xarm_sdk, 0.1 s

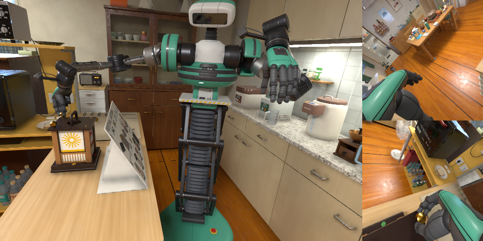R 289 -665 1066, 7 14 -99, -55 -82 -15, 20, tips 15 29 124, 23 63 125, 6 64 124, -10 42 56, -22 42 51. L 535 167 1268, 0 0 -100, -100 0 0, 96, tips 15 12 123, 21 -106 124, 4 -106 125, -13 -107 122, -28 -104 102. Base. Camera 1145 -35 1367, -95 -8 -32, -10 99 6
right.set_servo_cartesian([289.4, -665.4, 1065.9, -171.2, 1.3, -33.5])
right.set_gripper_position(175)
right.move_thumb(15.2, 28.8, 124.1)
right.move_index(23.5, 63.1, 125.2)
right.move_middle(5.8, 64.1, 124.5)
right.move_ring(-9.9, 42.1, 55.9)
right.move_little(-21.9, 42.2, 50.5)
left.set_servo_cartesian([534.7, 167.3, 1267.9, 179.9, 0.0, -90.0])
left.set_gripper_position(850)
left.move_thumb(15.0, 12.0, 123.1)
left.move_index(21.1, -105.6, 124.2)
left.move_middle(4.0, -106.2, 125.3)
left.move_ring(-12.6, -106.9, 121.5)
left.move_little(-28.2, -104.4, 102.2)
base.move(0.0, 0.0, 0.0)

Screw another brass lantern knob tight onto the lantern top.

right.set_servo_cartesian([289.4, -665.2, 1065.5, -171.2, 1.3, -31.0])
right.set_gripper_position(47)
right.move_thumb(15.2, 31.8, 124.1)
right.move_index(23.5, 62.1, 125.2)
right.move_middle(5.8, 63.1, 124.5)
right.move_ring(-10.0, 42.3, 55.8)
right.move_little(-21.6, 42.2, 50.4)
left.set_servo_cartesian([535.0, 167.2, 1267.9, 179.9, 0.0, -90.0])
